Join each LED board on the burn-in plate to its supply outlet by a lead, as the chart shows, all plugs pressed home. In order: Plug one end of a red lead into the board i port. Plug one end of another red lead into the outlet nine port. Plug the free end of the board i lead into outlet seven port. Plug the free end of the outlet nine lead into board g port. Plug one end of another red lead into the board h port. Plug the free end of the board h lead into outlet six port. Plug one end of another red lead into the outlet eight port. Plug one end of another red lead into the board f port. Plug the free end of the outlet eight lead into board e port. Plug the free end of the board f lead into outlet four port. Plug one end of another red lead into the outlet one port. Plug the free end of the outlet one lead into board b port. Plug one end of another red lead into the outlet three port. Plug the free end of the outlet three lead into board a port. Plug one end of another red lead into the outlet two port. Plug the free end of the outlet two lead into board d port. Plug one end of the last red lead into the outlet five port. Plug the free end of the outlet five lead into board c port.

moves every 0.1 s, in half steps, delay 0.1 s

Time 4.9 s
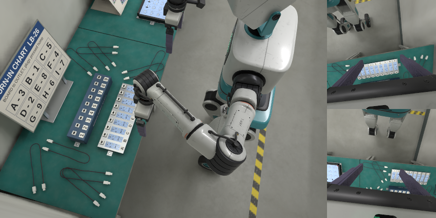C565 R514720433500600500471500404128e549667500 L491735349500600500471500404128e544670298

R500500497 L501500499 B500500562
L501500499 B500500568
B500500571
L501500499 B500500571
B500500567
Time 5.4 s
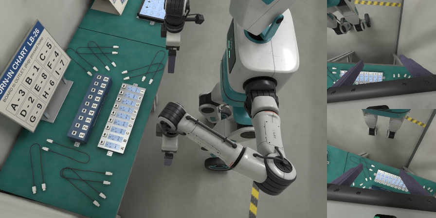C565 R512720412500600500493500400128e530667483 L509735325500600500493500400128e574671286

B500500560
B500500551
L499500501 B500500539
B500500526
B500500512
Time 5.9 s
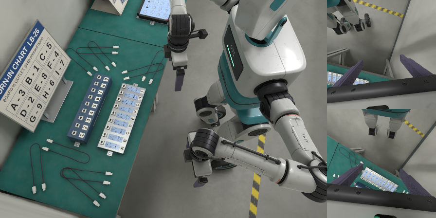C565 R515720391500600500516500401128e517667465 L531735305500600500515500401128e602671282

R498500504 L497500503
hold
hold
hold
R492518518496508501460
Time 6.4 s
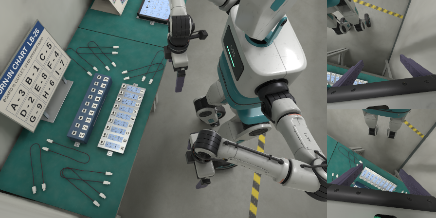C565 R515720390500600500517500401128e516667464 L532735305500600500517500401128e604670282

R482536537491520502460
R475546550487538504460
R475552552480552505500
R473554554476556503460
R473554557476558500460
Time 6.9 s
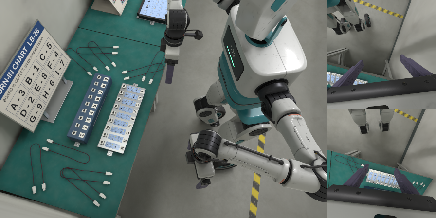C565 R510729400496599490490489401090e513673482 L532735305500600500517500401128e604670282

R474554555473558497460e523538606
R474554555472558496460e531542606
R473556557472556493476e539550603
R472556555471554491500
R473556554470554487500
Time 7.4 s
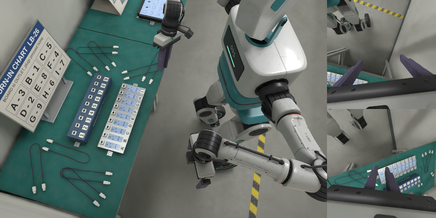C565 R502747417486593467436466431025e520685511 L532735305500600500517500401128e604670282

R474554555468554486500
R473554557467552484500
R473554557467550481500
R474556555467550478500
R474556555464548478500
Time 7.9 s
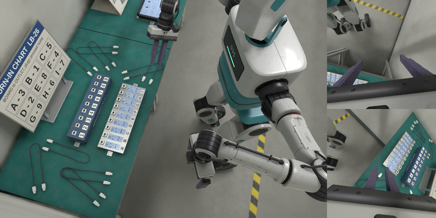C565 R494762432478582448408465484025e539701534 L532735305500600500517500401128e604670282

R475558552463546477500
R473560548463544474500
R475568538465540473500
R476574527466536474500
R481568512478524485500
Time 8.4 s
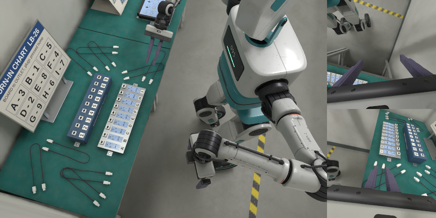C565 R488779445472567432406493532025e555708543 L532735305500600500517500401128e604670282

R487554498492510494500
R495530494
hold
hold
hold
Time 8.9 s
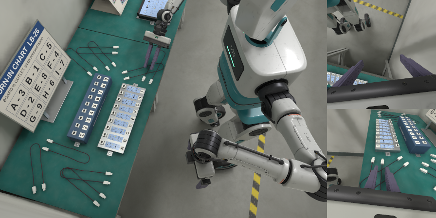C565 R485789445470564429408500540025e552712541 L532735305500600500517500401128e604670282

hold
hold
R494500484e482498492
R485502468e464496484
R479502459
R479504459
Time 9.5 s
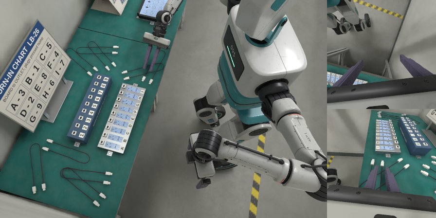C565 R484789442470564429408500539025e548711539 L532735305500600500517500401128e604670282

R482510465
R487516474
R494516487
R497516497
R500514500500498500500
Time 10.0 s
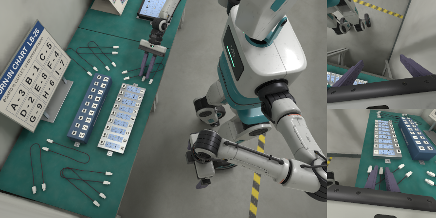C565 R480792433470564430408500540025e539713534 L532735305500600500517500401128e604670282

R500510500
hold
hold
R501500501500500500476
hold
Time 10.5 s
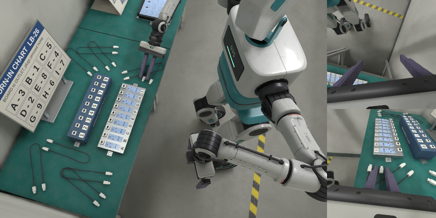C565 R480794433470564429408500539025e538714534 L532735305500600500517500401128e604670282

hold
hold
hold
hold
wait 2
R497478500506494503500
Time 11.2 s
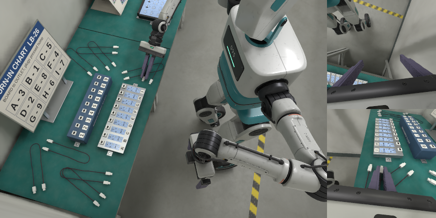C565 R480794433470564429408500539012e539714534 L532735305500600500517500401128e604670282

R497456500514486506500
R494454497525470513500
R490462492535458517500
R483466491541452519500
R477468489544452522500
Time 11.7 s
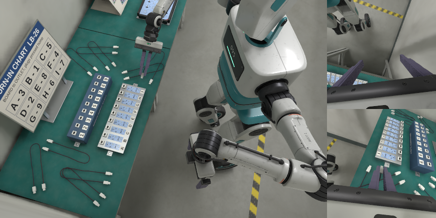C565 R478784432480576438402484512012e535709532 L532735305500600500517500401128e604670282

R474474486543454523500
R471478486543454523500e445458439
R468480486544456525500
R465482483545458526500
R465486483545458526500
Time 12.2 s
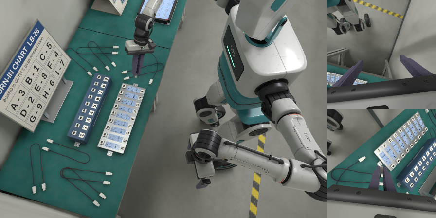C565 R471778429483591463412469464012e521698516 L532735305500600500517500401128e604670282

R464486481545458526500
R465488483545460529500
R468492483547462531500
R466494480547464531500e479468414
R466498480548466532500e482472406
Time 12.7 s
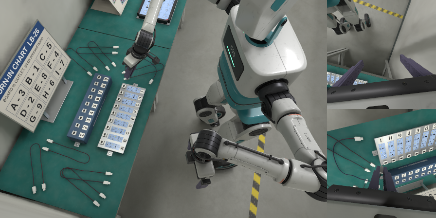C565 R461775424463593498447477418012e511689495 L532735305500600500517500401128e604670282

R471508477549468534500
R481520476545472532500
R498534483529482523500
R512540489512492511500
R512528495
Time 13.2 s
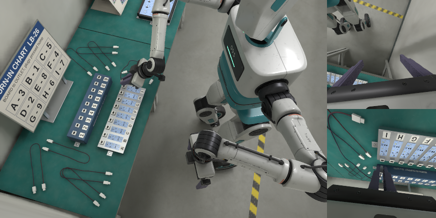C565 R456780418439577518472501404012e507688470 L532735305500600500517500401128e604670282

R506510497
hold
hold
R500504503
R500510503
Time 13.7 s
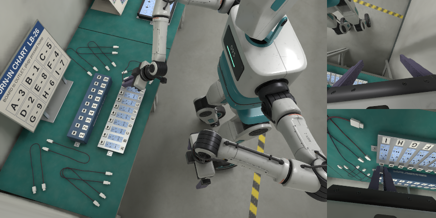C565 R457782418439577518473501404012e507690468 L532735305500600500517500401128e604670282

R500512503
R499512501
R500514500
R501516499
R503518500
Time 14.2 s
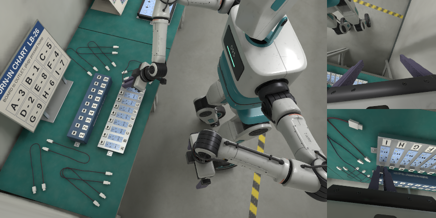C565 R457785418438576518473501404012e507691468 L532735305500600500517500401128e604670282

R503520500
R503522500500498497500
R503524500
hold
R503516500
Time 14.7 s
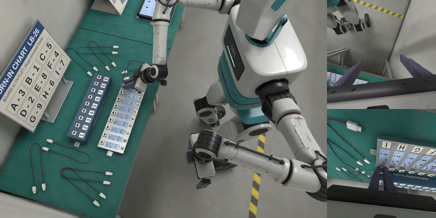C565 R457787418437575519473501404012e506693467 L532735305500600500517500401128e604670282

hold
hold
R501506501
R501500501499500496513
R501498501
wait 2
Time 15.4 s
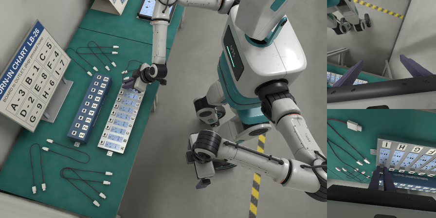C565 R457787418438576518473501404012e506693467 L532735305500600500517500401128e604670282

hold
hold
hold
R501498499
R503494497
R514478495
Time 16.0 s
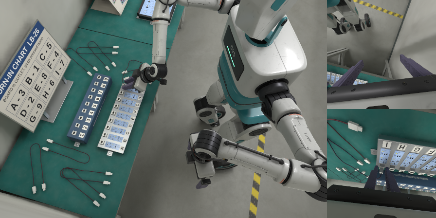C565 R457786418438576518473501404025e506692467 L532735305500600500517500401128e604670282

R527456492499502499500
R527430492491508502500
R519416494481518506500
R508428500467530508500
R504448507457540509500
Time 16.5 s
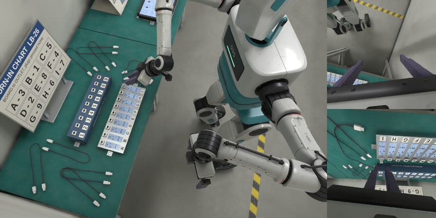C565 R462772416438576517467493406025e508684471 L532735305500600500517500401128e604670282

R503462519453544510500
R506472527450544510500
R508484536450544507500e512504567
R511494542452544506500
R511504542452542506500
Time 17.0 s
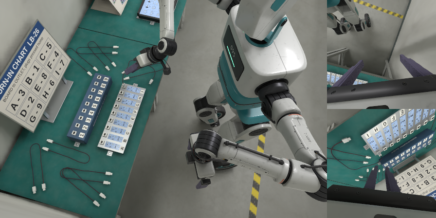C565 R464762423436576506434450444025e511683487 L532735305500600500517500401128e604670282

R511510542450542505500
R511512542449544503500
R511514542450544502500
R511516542450542499500
R509518540450542499500
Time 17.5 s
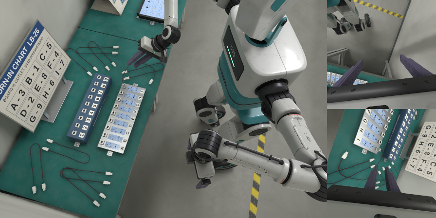C565 R468764435434575497425434503025e516692507 L532735305500600500517500401128e604670282

R508522539449542497500e539538562
R505526536449542497500e542538559
R504532531449542495500e540536547
R504536526449542495500
R500538521449542495500
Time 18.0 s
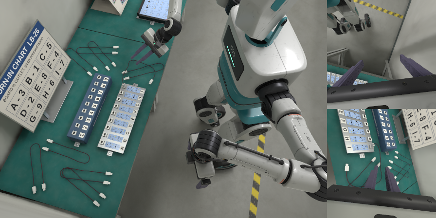C565 R469771444434574488434450557025e527703524 L532735305500600500517500401128e604670282

R498542515449540492500
R495544510448538490500
R494544505451536490500
R493548501466526493500
R492548497483514496500
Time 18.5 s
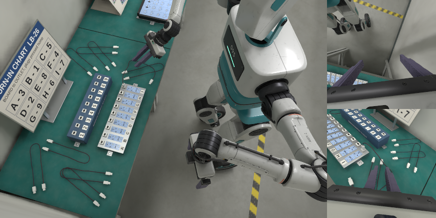C565 R468784448433571477463495593025e535713531 L532735305500600500517500401128e604670282

R494530497e490506492
Re496496498
R500500500
hold
R499502499
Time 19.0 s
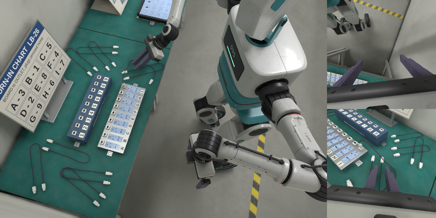C565 R468789447433571477467500594025e534715530 L532734305500600500517500401128e604670282

R489506497
R478514493
R471516489
R465514488
R467508487
